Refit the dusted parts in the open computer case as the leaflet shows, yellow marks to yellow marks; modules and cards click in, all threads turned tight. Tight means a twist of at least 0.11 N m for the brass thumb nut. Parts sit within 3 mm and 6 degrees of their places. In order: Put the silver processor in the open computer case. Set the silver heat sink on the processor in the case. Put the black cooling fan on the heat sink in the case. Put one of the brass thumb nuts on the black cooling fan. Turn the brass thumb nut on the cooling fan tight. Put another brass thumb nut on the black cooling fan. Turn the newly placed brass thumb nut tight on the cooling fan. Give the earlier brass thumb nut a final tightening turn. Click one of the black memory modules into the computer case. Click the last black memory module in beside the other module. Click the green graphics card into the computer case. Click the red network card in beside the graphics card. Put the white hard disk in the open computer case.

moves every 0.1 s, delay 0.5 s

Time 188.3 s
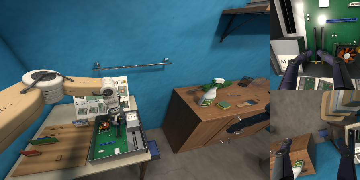C537 R596570288500600500401500511126t500426646i500574647e622496240 L471633336507600502402507481010t500514646i500487647e424542310

hold
hold
B500500501
B499494511
B499483529
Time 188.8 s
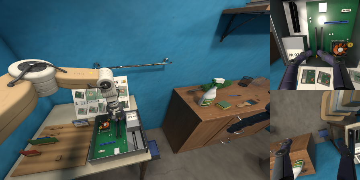C537 R596570288500600500401500511126t500426646i500574647e622496240 L471623336507600502402507480012t500515646i500486647e423533309

B499474544
B499471549
B498475543
B499486526
hold
hold
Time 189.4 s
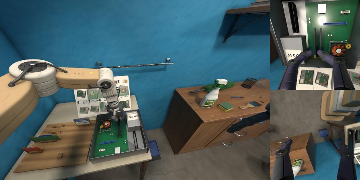C537 R596570287500600500401500511126t500426646i500574647e623496240 L472623336507600502402507480012t500515646i500486647e424533309

hold
hold
hold
hold
hold
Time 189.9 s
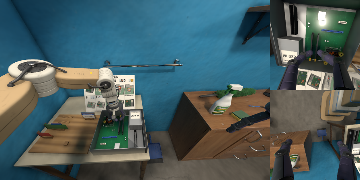C537 R595570288500600500401500511126t500426646i500574647e620496240 L470623336507600502402507481012t500515646i500486647e421533309

L497499499t500501500i500499500
L493499499500503500500t500505500i500495500
L485499499500507500500
L472499498501513500500
L458500498501520500500
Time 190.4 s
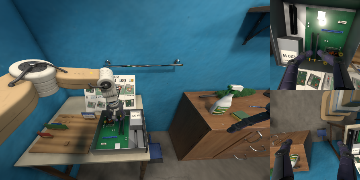C537 R596570288500600500401500511126t500426646i500574647e621496240 L471623336507600502402507480012t500515646i500486647e423533309

L445500499500526500500
L438500499500529500500
L435500498501531500500e458492484
L436500498501531500500
L435500498501532501500
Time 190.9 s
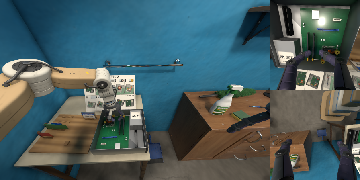C537 R596570288500600500401500511126t500426646i500574647e621496240 L465623336507600501401507490021t500519646i500482647e417533308

L435500498501532502500
L435500498501531502500e474502483
L435500499500531501500e476508484
L436501498500532501500e479509485
L436500498501532502500e482507486
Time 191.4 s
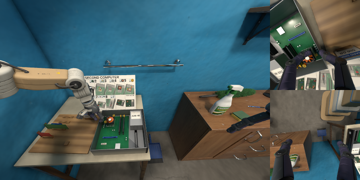C537 R596570288500600500401500511126t500426646i500574647e622496240 L435624335507600499409507540022t500519646i500481647e395530301

L436500498502532502500
L437500499501531502500
L443500499501529502500e495507497
L453499499501524502500e498509500
L466499498501517502500e500507501
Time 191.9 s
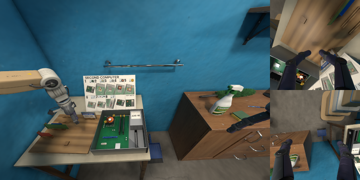C537 R596570288500600500401500511126t500426646i500574647e622496240 L401625335505600496444506583022t500519646i500481647e381531291

L480498499501511502500
L491498499
hold
hold
hold
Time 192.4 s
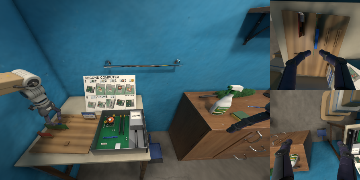C537 R596570288500600500401500511126t500426646i500574647e622496240 L371625334502600496492504600022t500519646i500481647e376534287

L501499499500501500500
hold
L501498499
hold
hold
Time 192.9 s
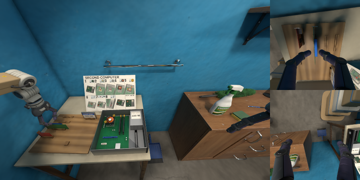C537 R596570288500600500401500511126t500426646i500574647e622496240 L365625334500600497501503600022t500519646i500481647e376535287

hold
L502498498
L503498498
hold
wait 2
L501503499
